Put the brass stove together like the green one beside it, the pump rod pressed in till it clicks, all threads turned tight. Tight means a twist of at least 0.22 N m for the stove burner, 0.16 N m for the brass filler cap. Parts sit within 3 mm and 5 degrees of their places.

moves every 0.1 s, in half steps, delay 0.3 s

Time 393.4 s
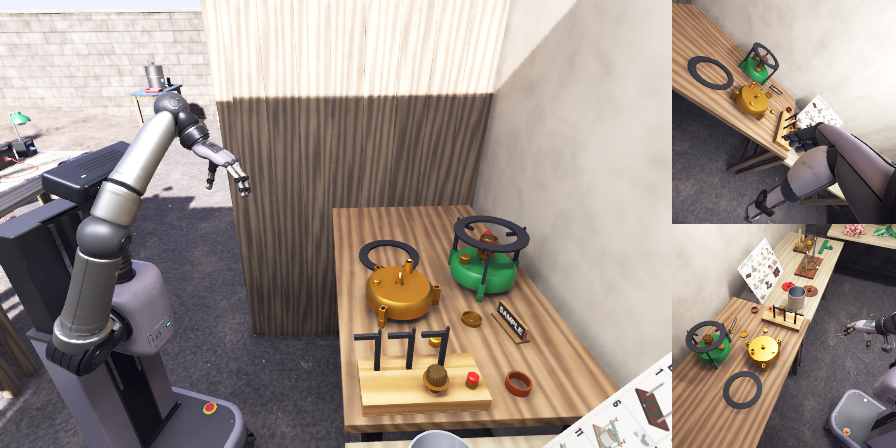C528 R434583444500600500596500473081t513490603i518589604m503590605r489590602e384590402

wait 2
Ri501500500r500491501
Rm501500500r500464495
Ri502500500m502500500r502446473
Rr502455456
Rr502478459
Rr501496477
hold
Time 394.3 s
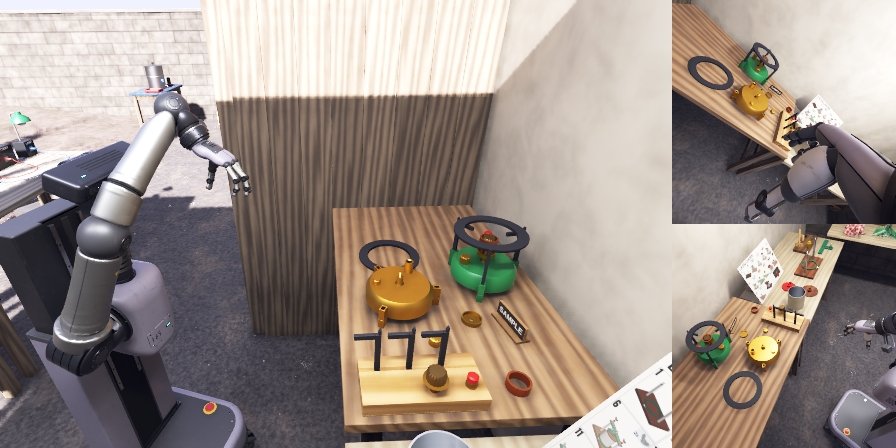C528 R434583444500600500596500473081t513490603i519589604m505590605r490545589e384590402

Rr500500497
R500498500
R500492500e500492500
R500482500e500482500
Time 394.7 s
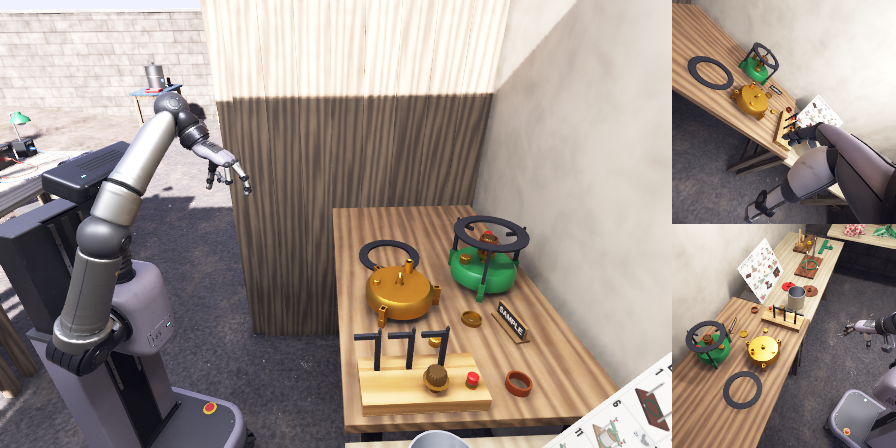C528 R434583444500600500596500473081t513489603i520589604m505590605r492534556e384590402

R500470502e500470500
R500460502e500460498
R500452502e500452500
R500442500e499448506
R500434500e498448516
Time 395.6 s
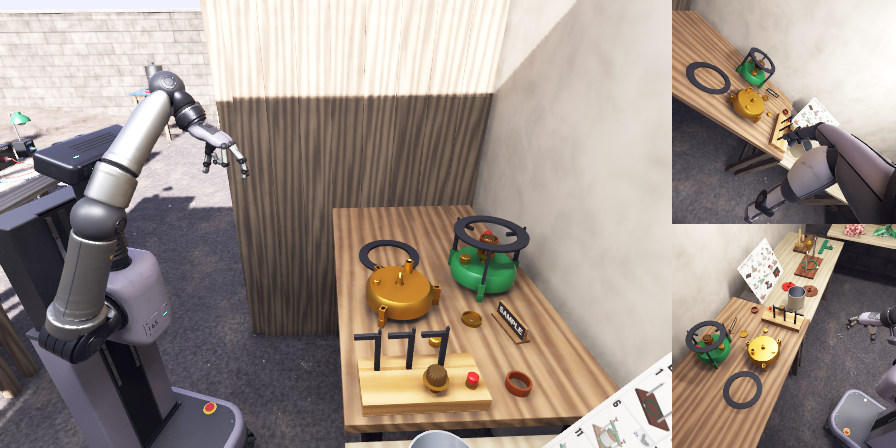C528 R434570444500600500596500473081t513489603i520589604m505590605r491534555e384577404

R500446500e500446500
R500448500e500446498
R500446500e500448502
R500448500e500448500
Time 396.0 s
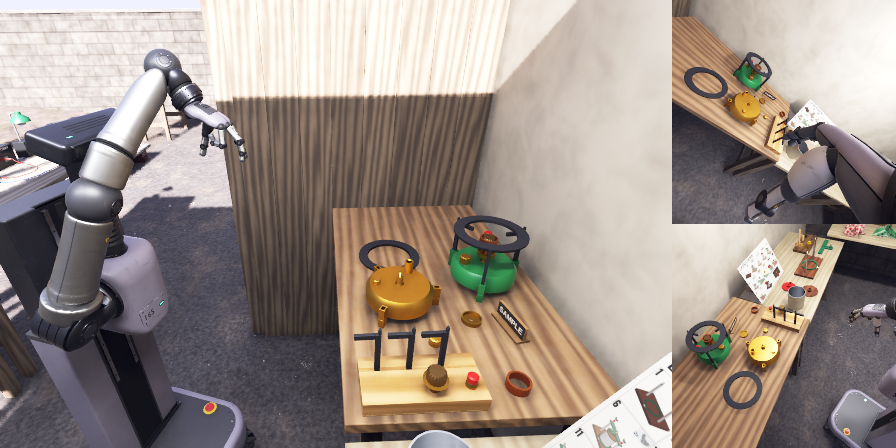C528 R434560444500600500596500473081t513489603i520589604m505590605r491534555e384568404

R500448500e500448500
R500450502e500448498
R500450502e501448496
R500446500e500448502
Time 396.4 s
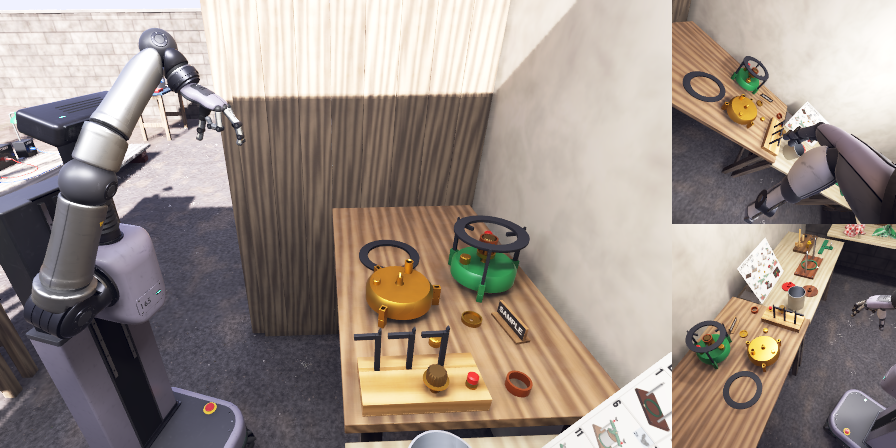C528 R434552444500600500596500473081t513489603i520589604m505590605r491534555e384559404

R500446500e500448502
R500448500e500448500
R500450502e501448496
R502448500e500448498
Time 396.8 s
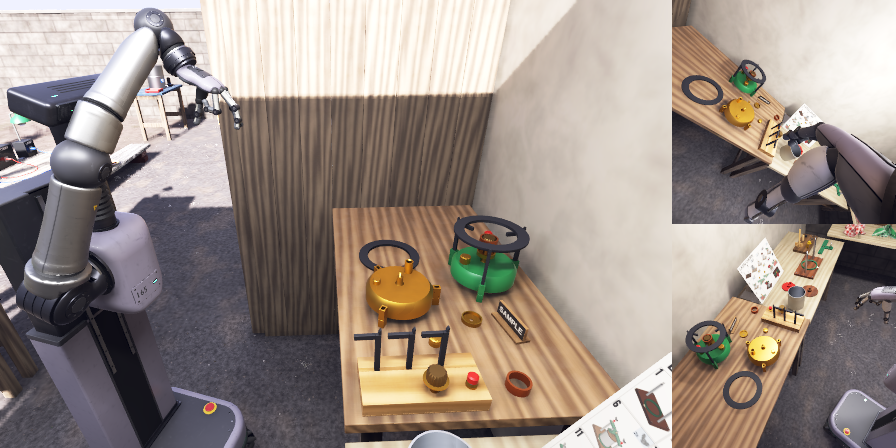C528 R434543444500600500596500473081t513489603i520589604m505590605r491534555e384551404

R502446500e500448502
R500448500e500448500
R500448502e500448500
R500448502e501446496
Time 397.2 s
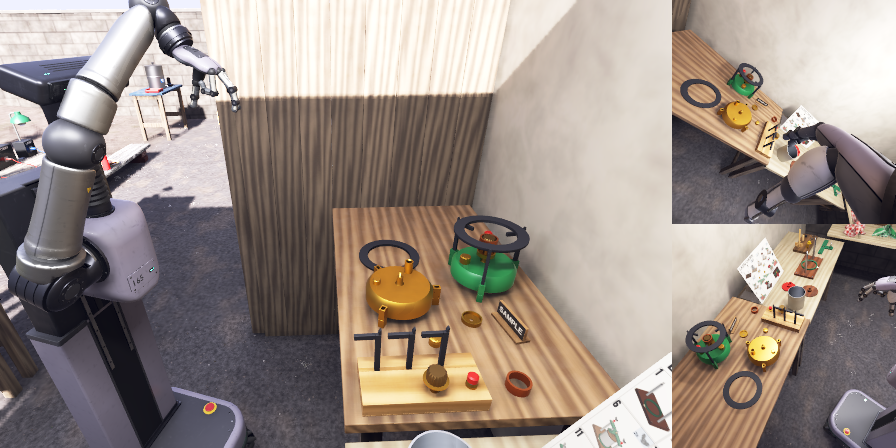C528 R434534444500600500596500473081t513489603i520589604m505590605r491534555e384542404

R500446500e501444496
R500444500e500444500
R500446500e500446500
R500448500e500448500
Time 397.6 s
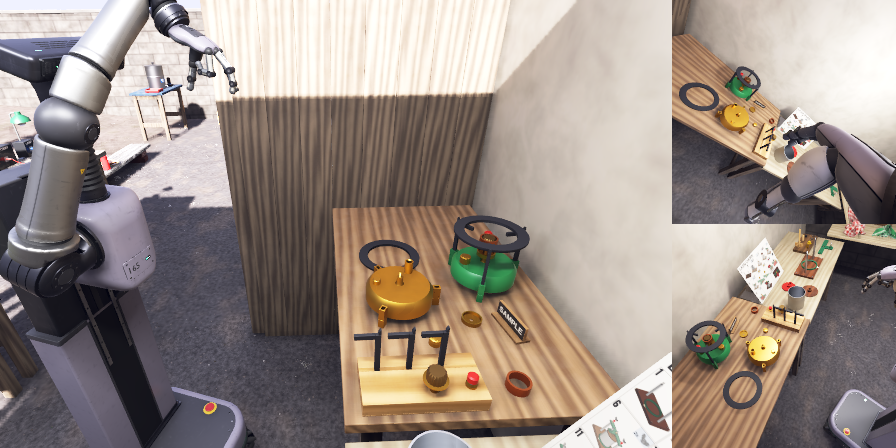C528 R434525444500600500596500473081t513489603i520589604m505590605r491534555e384533404

R500450502e500448500
R500450500e501448496
R500454500e502446490
R500462500e502450482
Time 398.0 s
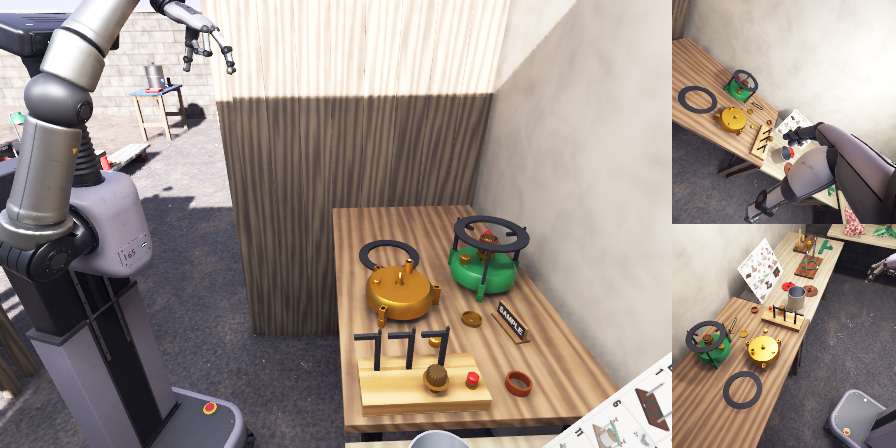C528 R434516444500600500596500473081t513489603i520589604m505590605r491534555e384524404

R500474500e503462486
Re502478492
R502494500
hold
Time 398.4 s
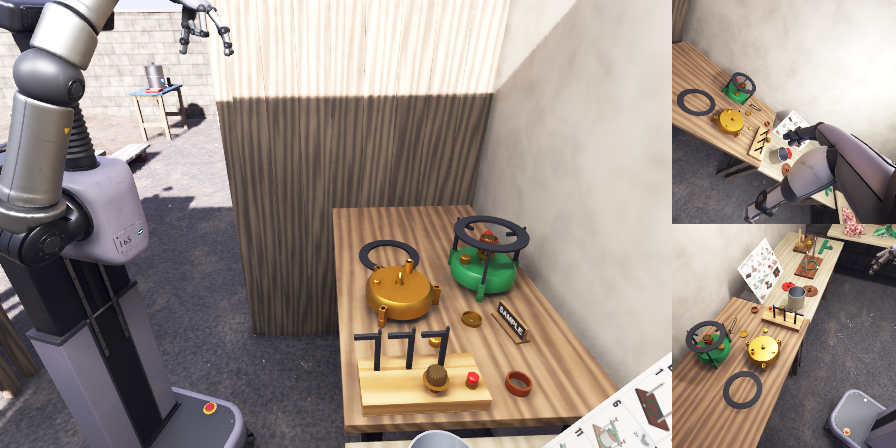C528 R434509444500600500596500473081t513489603i520589604m505590605r491534555e384516402

R500498502
hold
hold
hold
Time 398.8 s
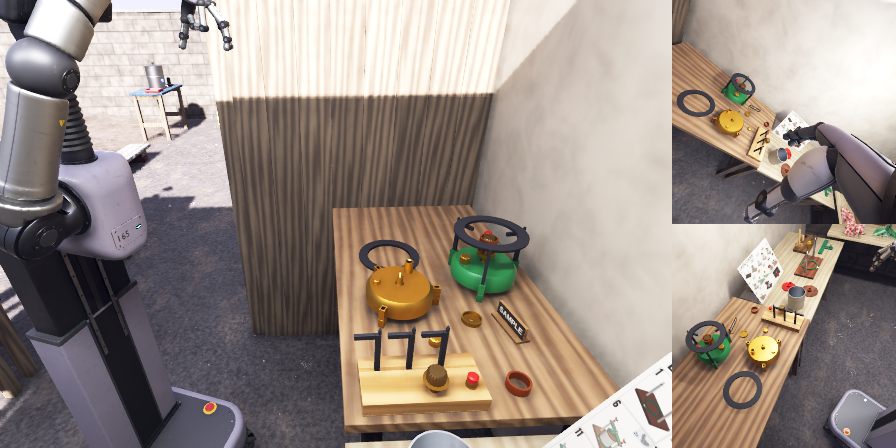C528 R434508444500600500596500473081t513489603i520589604m505590605r491534555e384515401

B501500501
B504500507
B509500518
B516499529
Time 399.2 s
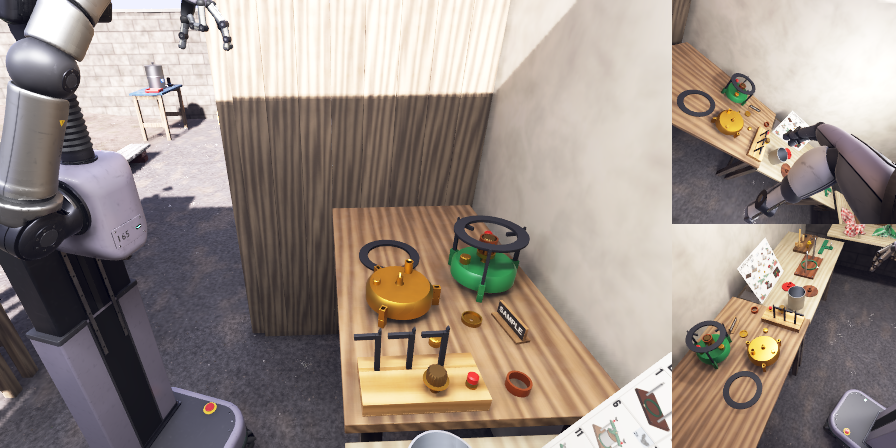C528 R434508444500600500596500473081t513489603i520589604m505590605r491534555e384515401

B522499540
B528499550
B532500559
B536500566
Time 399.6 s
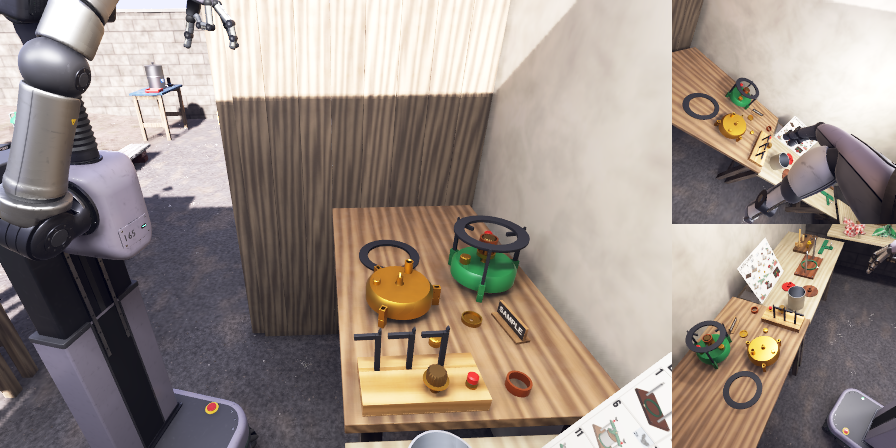C528 R438508449500600500598500480081t513489603i520589604m505590605r491534555e393515402

B539500572
B542500577
B544500580
B545500581
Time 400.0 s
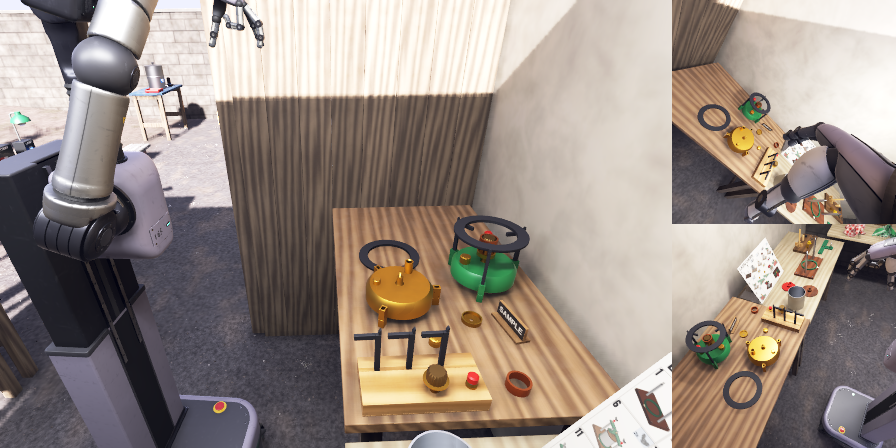C528 R449508461500600500600500499081t513489603i520589604m505590605r491534555e412515407

B544501581
B543501579
B541500575
B538500570
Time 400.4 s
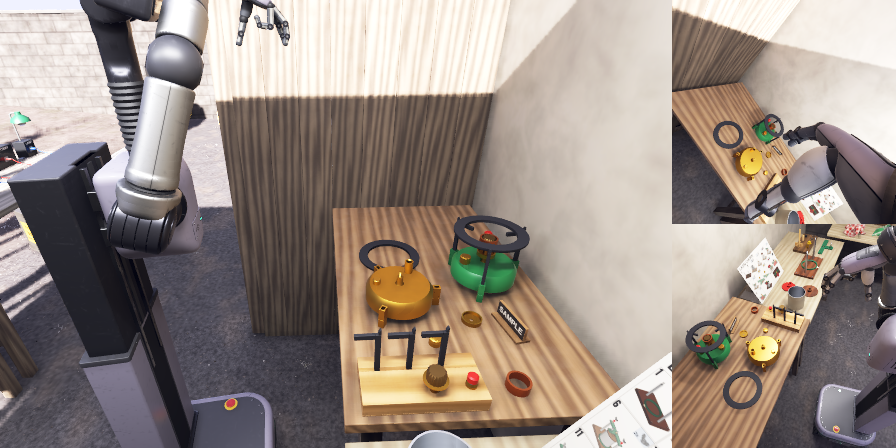C528 R459508479500600500597500523081t513489603i520589604m505590605r491534555e436515418

B534500563
B530500555
B525499545
B519499535
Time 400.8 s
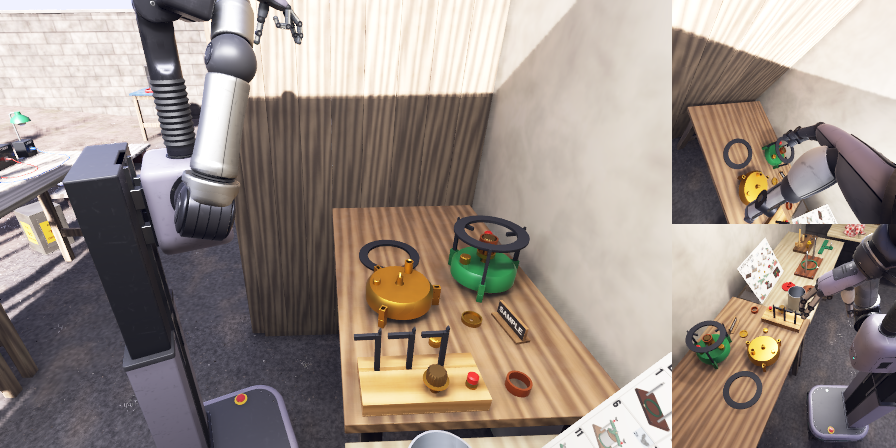C528 R463508497500600500591500542081t513489603i520589604m505590605r491534555e453515432

B513499525
B507500514
hold
hold
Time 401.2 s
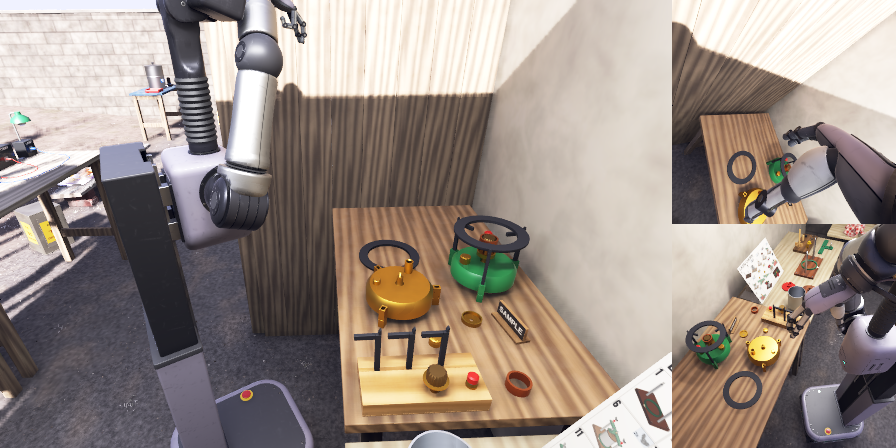C528 R464508507500600500585500552081t513489603i520589604m505590605r491534555e461515441

R496498499
hold
hold
R518516486500504500500t500504501i500494501m500496500
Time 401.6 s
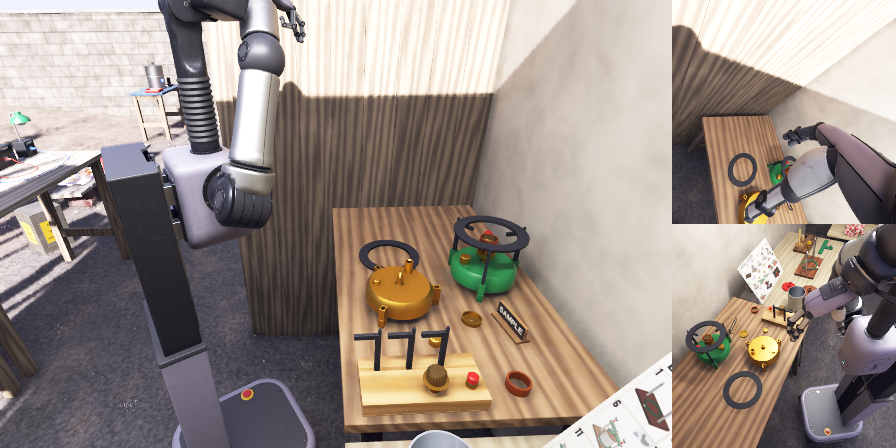C528 R463508507500600500585500553081t513489603i520589604m505590605r491534555e461515442

R532532468500508500500t500512501i500485501m500488500
R551558448500514500500t500511501m500488500
R564578436500518500500t500513500i500489500m500488500
R569592431500520500500t500511500i500496500m500488500
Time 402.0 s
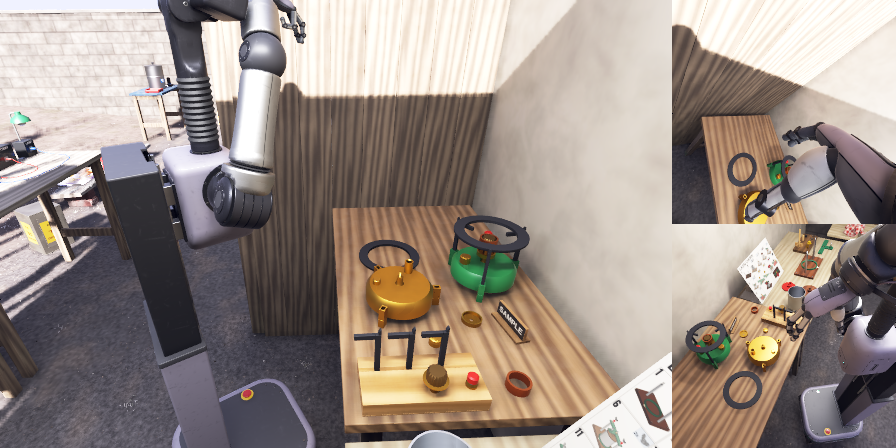C528 R465510506500600500586500551078t513494604i520582606m505585605r491534555e465514438

R567598431500520500500t500505500i500495500m500495500
R564600433500518500500t500506500i500496500m500495500
R564602433498518500500t500507500i500497500e561532411
R566602433498518502500t501523496i499491499m500490498r500500498e545532408
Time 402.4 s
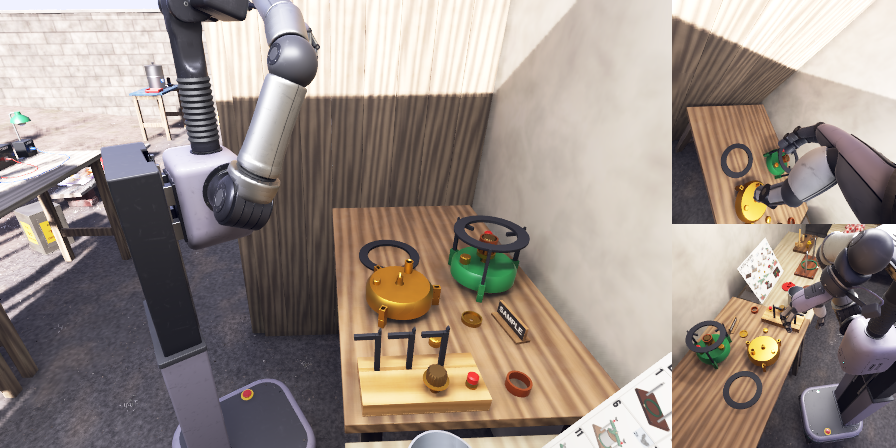C528 R476524495500600501591500542052t513507605i520572605m505571605r491534555e482517424

R564602433498518502500t500506500i500496500m500496500r501500500
R564602434500520500500t500496500i501500500m500501500r500500501
R564604434500520500500i501504500m500504501r500500501
R566604437500518500500
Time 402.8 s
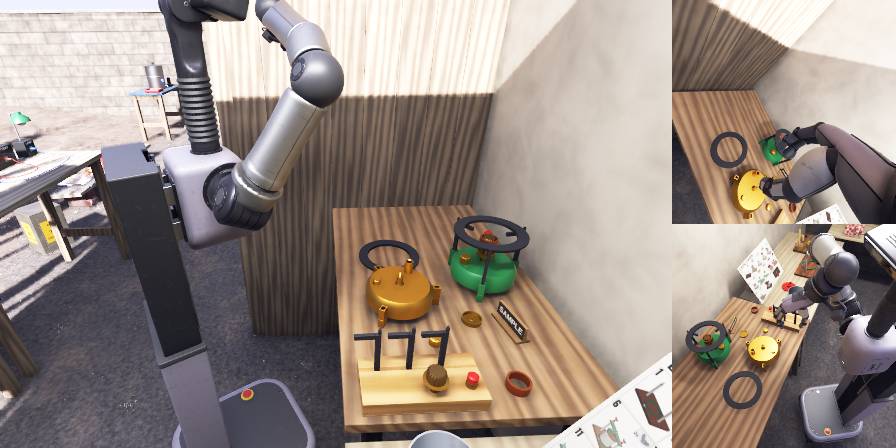C528 R488541483500600500595500532030t513522603i519564605m505564604r492534554e491522408

R564602436498518500500
R566602437498518500500
R565602439498518500500t500499500
R570602444500518500500
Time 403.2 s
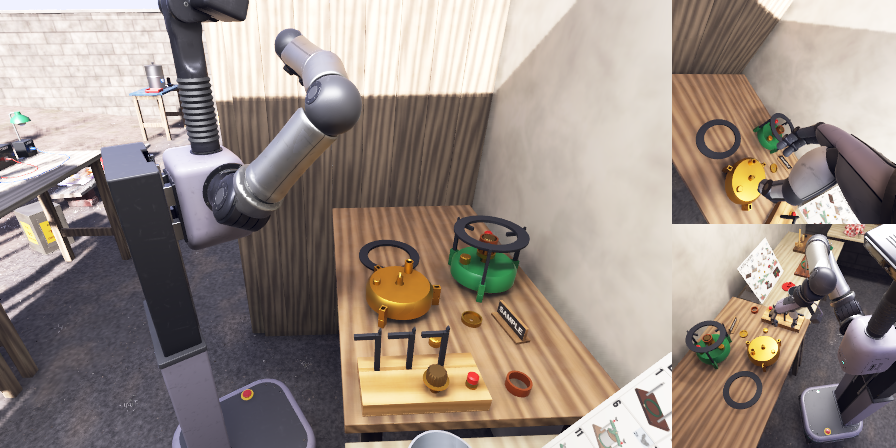C528 R499559472500600501598500521044t513511604i520568605m505568605r492534555e498531396

R575600447500518500500
R580600453500518500500
R584598455498518500500
R584598455498518500500
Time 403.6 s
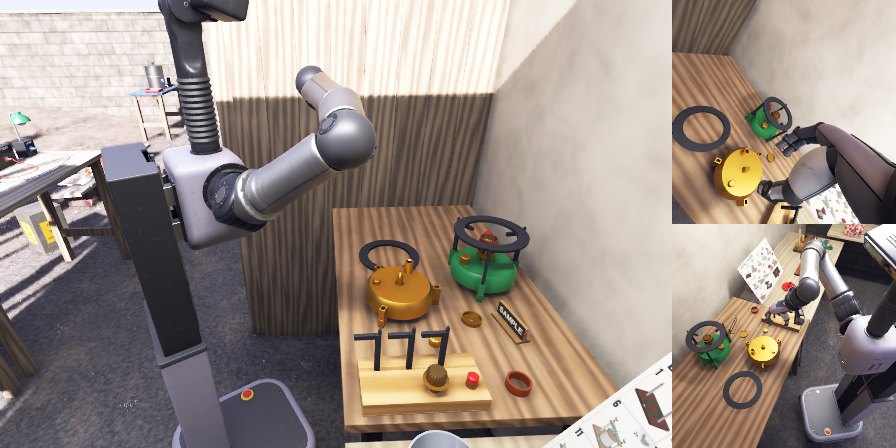C528 R511576462500600500599500511045t513511604i520568605m505568605r492534555e502543385

R582596453500518500500
R576598445500518500500
R571598438500518498500
R562602432498516498500
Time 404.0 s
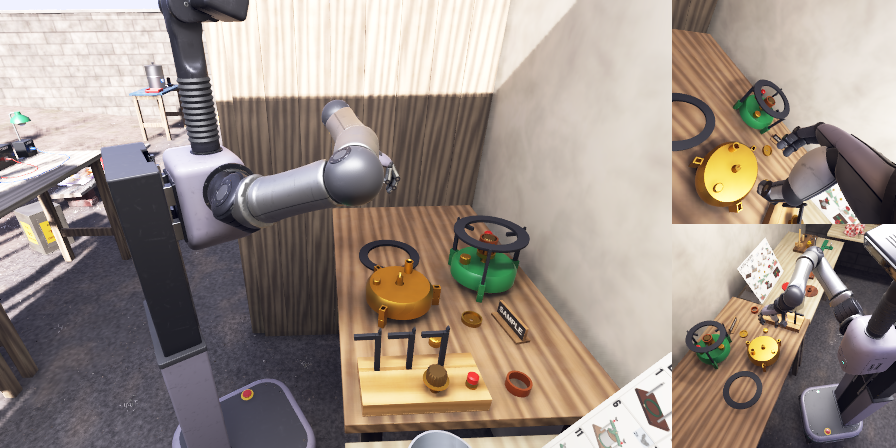C528 R526593454499600500600501500045t513511604i520568605m505568605r492534555e504554378

R553602428498516498500
R544604424500518500500
R536606422500518500500
R534608422500520500500
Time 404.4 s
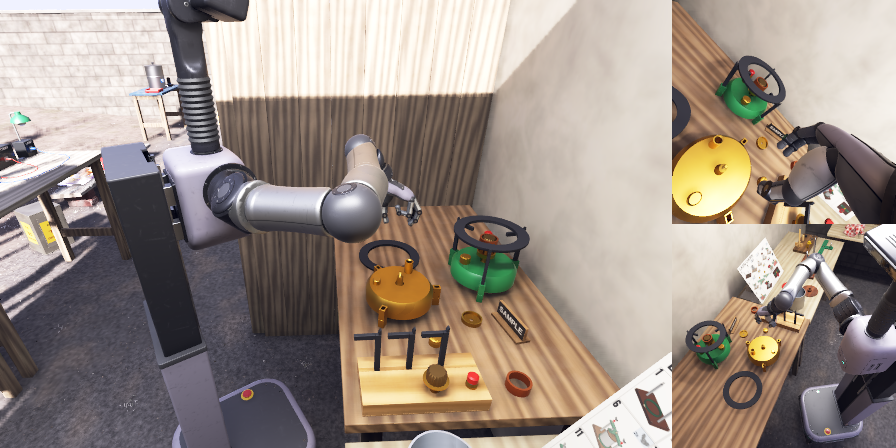C528 R537610443500600500600500490045t513511604i520568605m505568605r492534555e502566370

R533608425498518498500
R541608429498518498500
R548608433500518500500
R553608436500518500500
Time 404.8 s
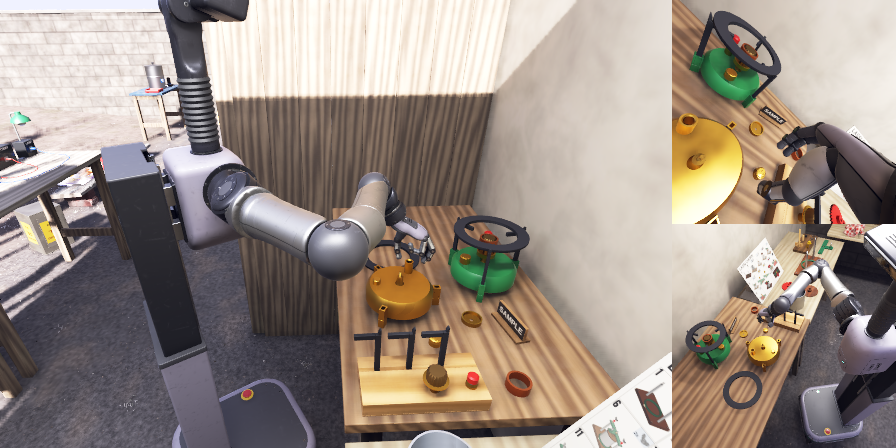C528 R544628430499600500598501479045t513511604i520568605m505568605r492534555e496576362

R554604441500516500500
R548594451498514498500
R539582462500512498500
R524564477
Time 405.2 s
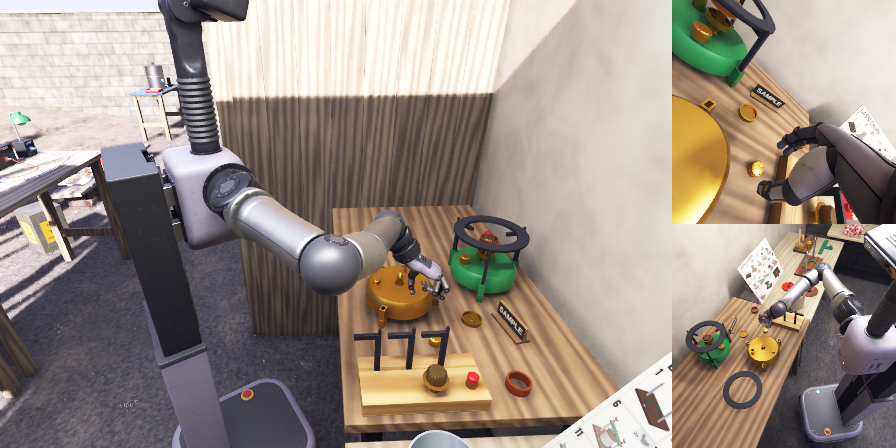C528 R552647418499600500595501469045t513511604i520568605m505568605r492534555e495579362

R511548488
R503528497
R500514500
hold
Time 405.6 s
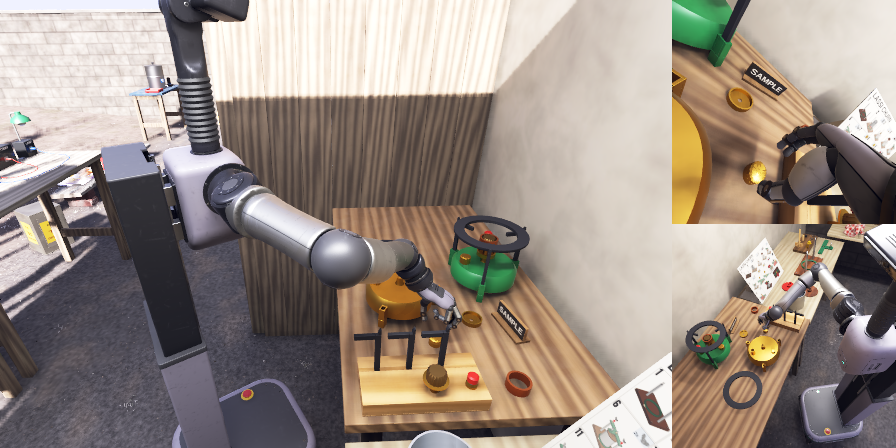C528 R557659413500600500593500465045t513511604i520568605m505568605r492534555e499579365

hold
hold
hold
hold
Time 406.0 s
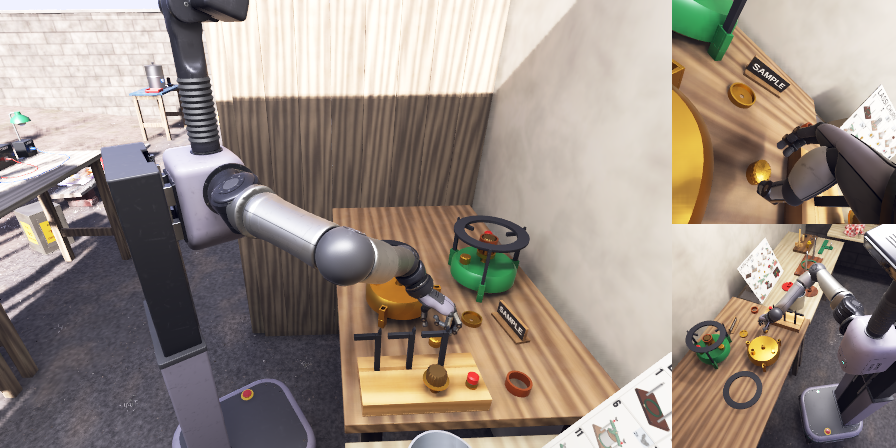C528 R558661413500600500593500464045t513511604i520568605m505568605r492534555e500578366

R498498502
R497496503
hold
hold
R498498502
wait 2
R498514498
R499530496498500502500
R499544496
R498544498
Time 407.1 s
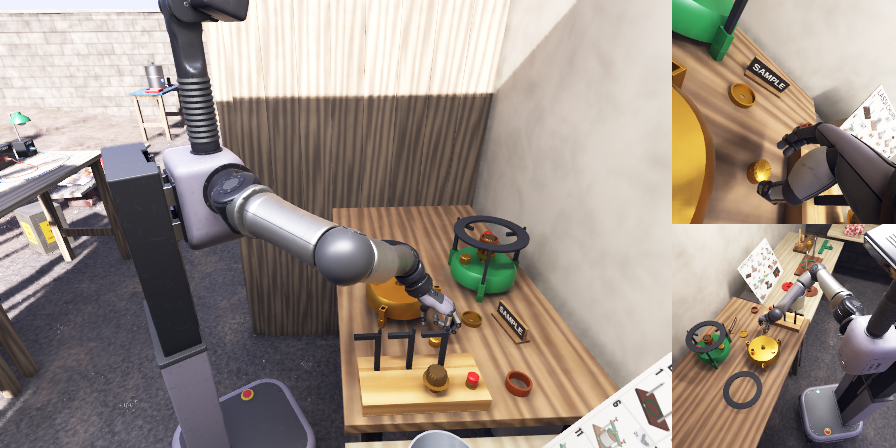C528 R557661413500600501593500464045t513511604i520568605m505568605r492534555e500578366

R498536500
R498528500
Re505508503
hold
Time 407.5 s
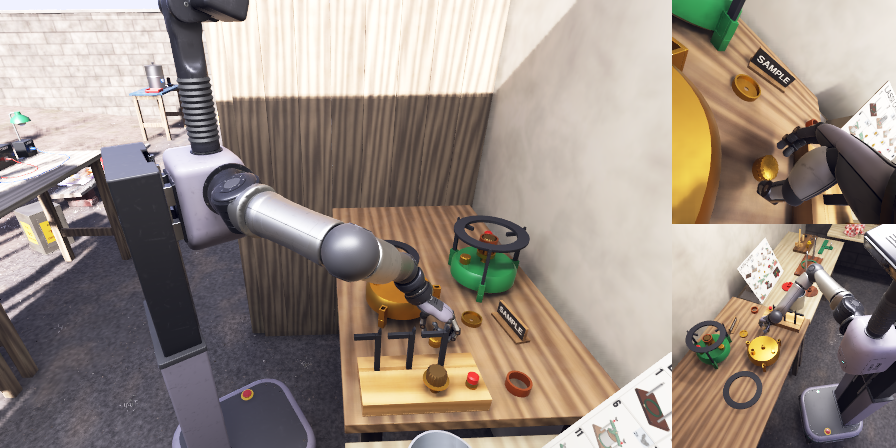C528 R557668412499600499593500465045t513511604i520568605m505568605r492534555e503578370

hold
hold
hold
Rt500505500i500495500m500495500
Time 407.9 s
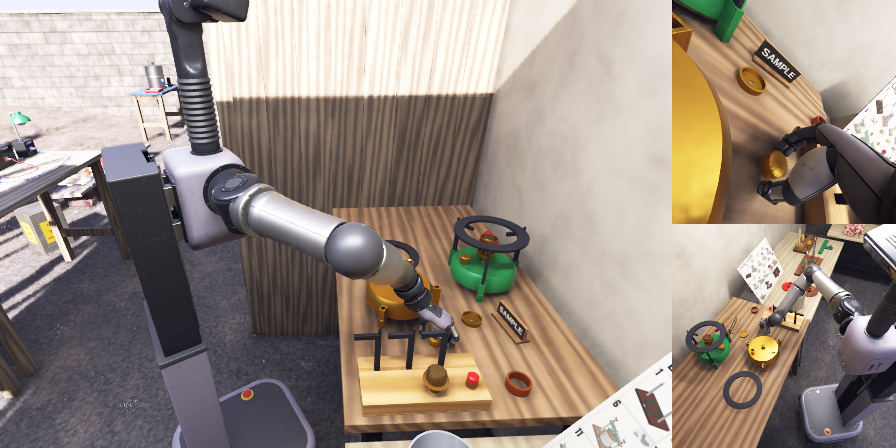C528 R557671412499600499593500464045t513511604i520568605m505568605r492534555e504579370

hold
R500500502t500505500i500495500m500495500
Rt500504500i500495500m500495500
Rt500504500i500495500m500495500
R498498502m500495500
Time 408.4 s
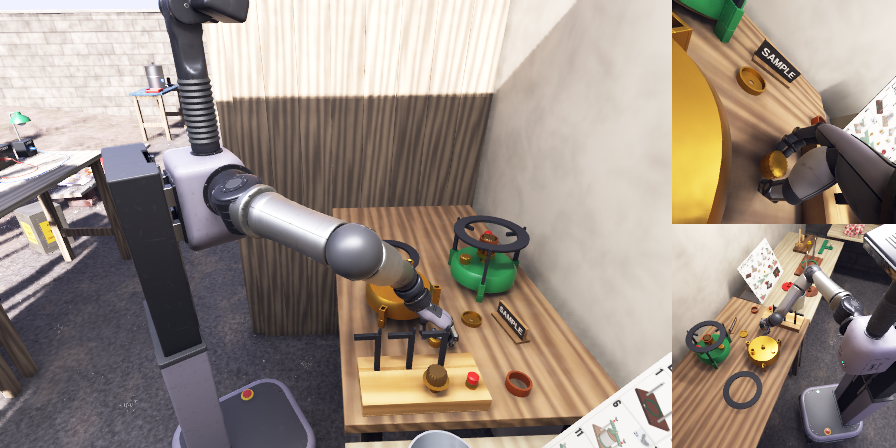C528 R557671412499600499593500464037t513514604i520564605m505564605r492534555e504579370

Rt500504500i500496500m500495500
Rt500504500i500496500m500495500
Rt500499500i500496500m500499500
Rt500503499i499499500m500498499
